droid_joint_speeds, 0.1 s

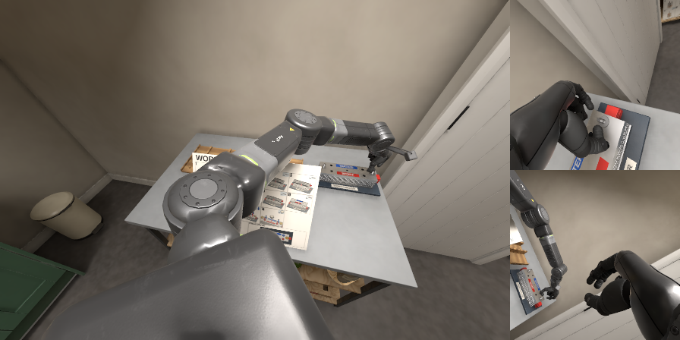R joints 102 45 -69 97 -53 45 135, 480 -30 507, 38 55 -74, -9 82 56, 14, tips 15 32 124, 24 61 126, 6 61 125, -10 40 66, -21 39 60. L joints 84 36 -98 48 76 -43 33, 691 356 96, -1 -3 -100, -98 -18 2, 17, tips 17 -25 107, 17 -70 108, 6 -44 74, -10 -41 65, -22 -40 59. Torso joints 293. Base. Head 67 44. Camera 45 76 626, 25 66 -71, 92 -39 -4

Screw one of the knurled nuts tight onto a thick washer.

[0.00, 0.00, 0.00, 0.00, 0.00, 0.00, 0.00, 0.86, 0.000, 0.000, 0.000, 0.000, 0.000, 0.000, 0.000, 0.000, 0.000, 0.000, 0.000, 0.000, 0.000, 0.000, 0.000, 0.00, 0.00, 0.01, -0.01, 0.01, -0.01, -0.02, 0.82, 0.000, 0.000, 0.000, 0.000, 0.000, 0.000, 0.000, 0.000, 0.000, 0.000, 0.000, 0.000, 0.000, 0.000, 0.000, 0.000, 0.000, 0.000, 0.00, 0.00, 0.00]
